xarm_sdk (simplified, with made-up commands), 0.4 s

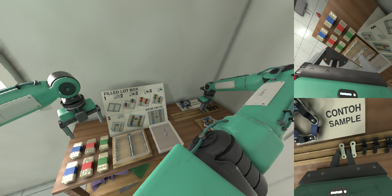R 249 -839 34, 0 0 -100, -45 -90 0, 23. L 497 -64 235, 0 0 -100, 0 -100 0, 110. Base. Camera 118 -64 588, 59 -56 -58, -69 -73 0
right.set_servo_cartesian([249.3, -838.9, 34.1, -179.9, -0.2, -26.5])
right.set_gripper_position(176)
left.set_servo_cartesian([497.0, -64.3, 234.7, -179.9, 0.1, 0.0])
left.set_gripper_position(850)
base.move(0.0, 0.0, 0.0)

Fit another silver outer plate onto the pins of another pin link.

right.set_servo_cartesian([249.5, -839.0, 24.7, -179.9, -0.2, -26.5])
left.set_servo_cartesian([496.9, -64.3, 234.7, -180.0, 0.1, 0.0])
